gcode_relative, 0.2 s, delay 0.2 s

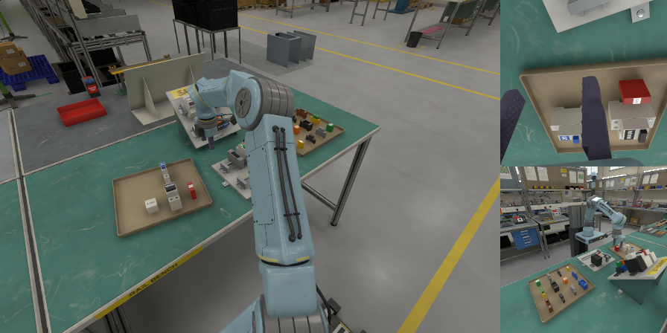R 638 -206 137, 0 -1 -100, -99 11 0, 54. Base. Camera 5 131 653, 58 -48 -66, -63 -77 0

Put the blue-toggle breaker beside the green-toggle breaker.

G91 G1 X14.7 Y45.4 Z-0.6 A0.3 B-0.3 C-2.7 S54.2
